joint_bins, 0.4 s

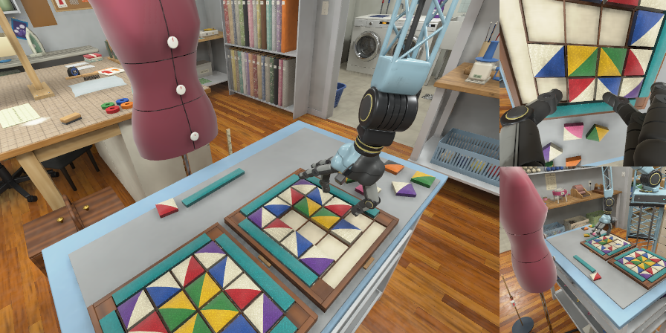R joints 58 46 15 137 33 -15 -46, 399 -317 73, 15 -11 -98, 80 -57 19, 74, tips 0 -50 176, 30 119 162, 0 47 178, -30 120 161. Torso joints 663. Base. Camera 499 240 563, 22 -78 -58, -97 -24 -5

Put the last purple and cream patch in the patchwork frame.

133 120 112 127 144 145 140 143 128 127 128 128 130 126 128 129 128 128 129 126 128 128 128 128
